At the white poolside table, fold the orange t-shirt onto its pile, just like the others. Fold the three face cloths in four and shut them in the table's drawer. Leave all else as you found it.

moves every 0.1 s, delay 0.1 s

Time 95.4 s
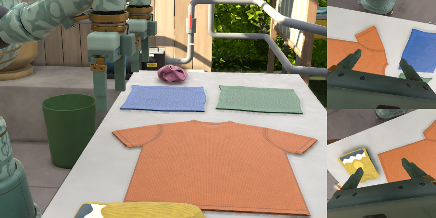C520 R477566449500600500517500599110e415535475 L486572545500600500516500599110e436534597

hold
R500502500 L500502500e503499503
R500508500e500508500 L500507500e508500509
R499515500e501516501 L500514500e512503514
R499522500e500522500 L499522500e513508514
R500527500e499525499 L499527500e512511512
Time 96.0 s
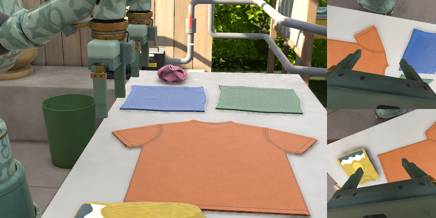C520 R477570449500600500517500599110e415538476 L486577545500600500516500599110e439535600

R500526500e500525499 L500525499e510512510
R500522500e501523500 L500522499e509513508
R500519500500500500500e502522500 L499520499e508513507
R500519500e502522501 L499519500e508514506
R500521500e501523500 L499520500e508514506
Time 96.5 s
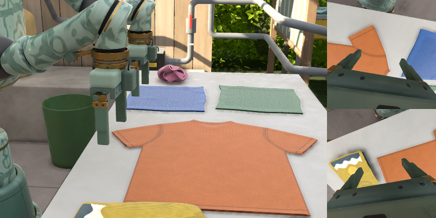C520 R477583449500600500517500599110e415551475 L486590545500600500516500599110e444541605

R500520500e501524498 L500520500e509513506
R499520500e500525496 L500520500e509513506
R499520500e500524497 L500520500e510512506
R500519500e502523501 L500518500e511510507
R500514500e505520506 L499513500e513508507
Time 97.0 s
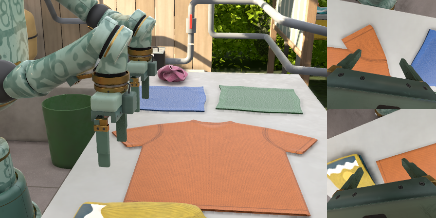C520 R477594449499600500517500599110e416564474 L486601546500600500516500599110e449548608

Re504513505 L500506500e511501506
Le506496503
hold
L498500500
L499501500500501500500
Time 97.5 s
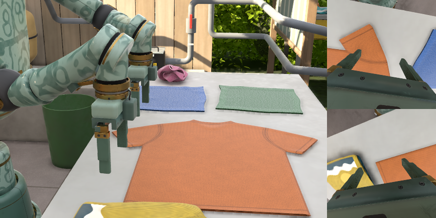C520 R477597449500600501517499599110e417569476 L486603545500600500516500599110e453549611

R500501500500500500488 L500501500500501500488
R502503499500500501500e503499500 L497501497500500502500
R505505498500499503481e508495499 L492501492500499505481
R508508498501498505500 L489502488501498508500
R509510498501498506483 L488502485501498509483
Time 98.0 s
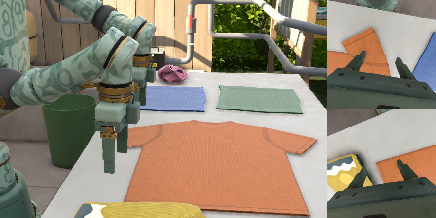C520 R479598448496600501516500599084e418568475 L484604543496600500516500599083e454549609

R508513498501498507500 L487504485501498509500
R508513498501498507483 L485505484501498510483
R507514498501498507500 L485506484502498510500
R506515499501498507491 L486507485502499510491
R504515499500498506500 L487509486501498510500
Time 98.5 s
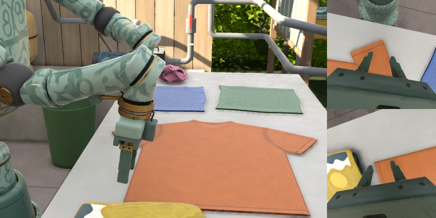C520 R483606447483598502512500599041e425564469 L477607535478598503512500599040e457550600

R503514500500498506500 L489511488501498510500
R501513500501498504500 L491513491501499507500
R501512499501499502500 L494514494500499504500
R500508500 L497510497
hold
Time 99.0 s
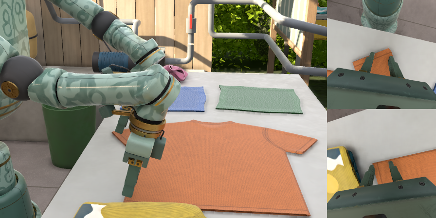C520 R485613447475597502509500600040e429560467 L473613530465594503509500600040e456552591

hold
hold
R500503500 L500503501
R500505501 L500505501
R500506502 L500506501
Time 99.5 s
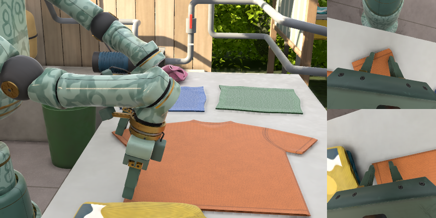C520 R484614447475597502509500600040e429560467 L473614530466594503509500600040e456553591

R500506501 L500506501
R500506501 L501506500
R500506501 L501505500
L500505501
L500505501
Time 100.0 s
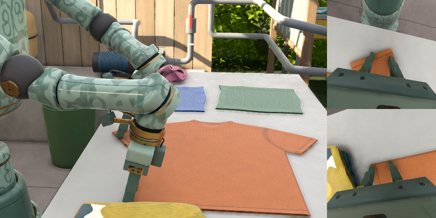C520 R484618448475597502509500600040e430559467 L473616530466594503509500600040e455554590

hold
hold
R500502500 L500504501
R500504500500500501492 L500503501500500500492
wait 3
R499504500500500500494 L500503500500500500494
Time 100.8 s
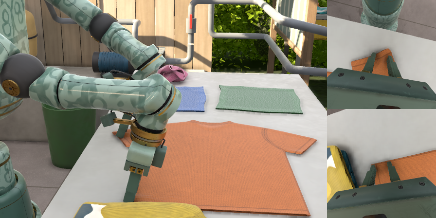C520 R485618448474597502509500600033e430559467 L473616530466594503509500600033e455553590

hold
R499504500500500500494 L500503500500500500494
hold
R499504500500500500494 L500503500500500500494
hold
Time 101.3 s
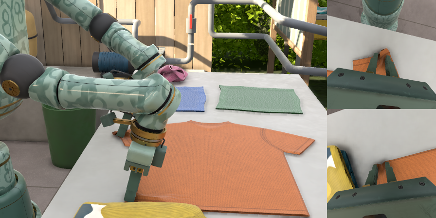C520 R485618448475597502509500600022e430559467 L473616530466594503509500600022e455553590

R499504500500500501493 L499503501500500500494
hold
hold
R499504499501500500497 L500503500500500500497
R499504499501500500497 L500503500500500500497
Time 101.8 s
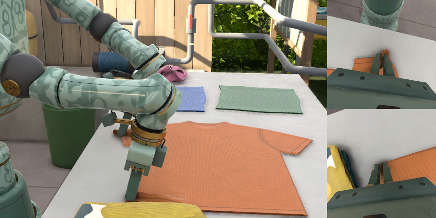C520 R485618448474597502509501600011e430559467 L473616530466594503509500600010e455553590

hold
hold
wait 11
L500503501501500500495
hold
hold
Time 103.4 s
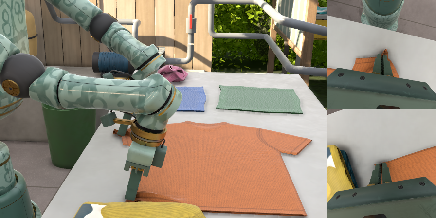C520 R485618448475597503509500600007e430559467 L473616530466594503509500600003e455553590

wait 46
Re495505491
Re493507482
Re493506479
R499503499500500500500e494503479
Re495502480
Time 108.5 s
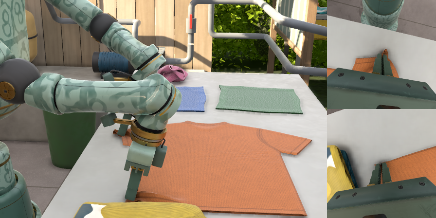C520 R485618448475597502509500600007e429561461 L473616530466594503509500600003e455554590

Re496500480
Re497499480
R498502499e496499482 L498502501
R495498499e494502486 L496498501
R491494500 L492495502
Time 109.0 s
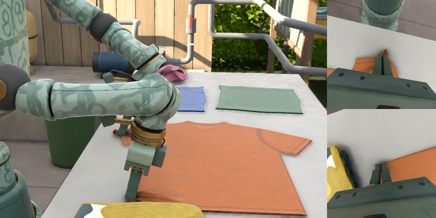C520 R485618448475597502509500600007e427560451 L473616530466594503509500600003e455554590

R486493501500500500495 L487494503
R482495503 L483495503
R480497503 L481497503
R479499503 L481498503
R478500504 L480498503e493506510
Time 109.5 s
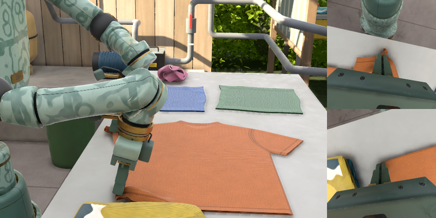C520 R477615449475597502509500600004e419565445 L467614532466594503509500600003e454554595

R478499504 L479499504
R478499504 L479499504
R478500503 L480499504
R478501503 L480500504
R479500503 L481500504
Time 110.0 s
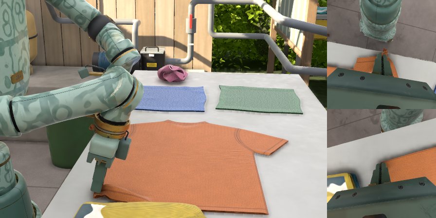C520 R466615451475597502509500600004e409570440 L456614533466594503509500600003e451556600

R480500503 L482500504
R482500503e485502490 L483500504
R483500503 L484499503
R486500502 L487499502
R492500501
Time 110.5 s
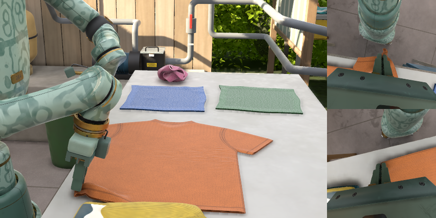C520 R456615452475597502509500600004e400572435 L447614535466594503509500600003e449557604

L498500501
R500500500
hold
hold
hold
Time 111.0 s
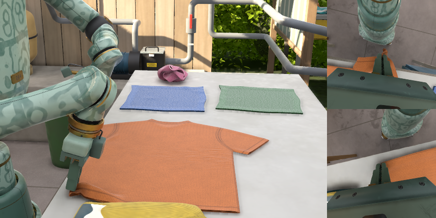C520 R454615453474597502509500600004e398572435 L445614535465594503509500600003e449557604

hold
hold
Re499502505
R500499500499500499500 L500497500499500499500
R500495500499500496500 L501489500499500496500
R501491500499500494500 L502482500499500493500
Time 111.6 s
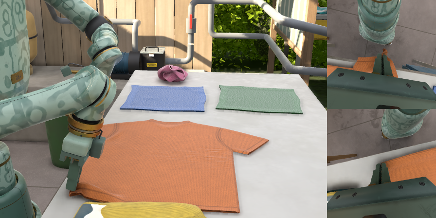C520 R454615453475597502509500600004e398573436 L445613535467594503509500600003e449557605

R502490500499500493500 L504477499499500492500
R503490500499500492500 L507476499499500492500e509490502
R505489500499500491500 L512476500500500491500e510488501
R506489499499500491500 L515476499500500491500e511486500
R508489498499500491500 L518476498499500490500
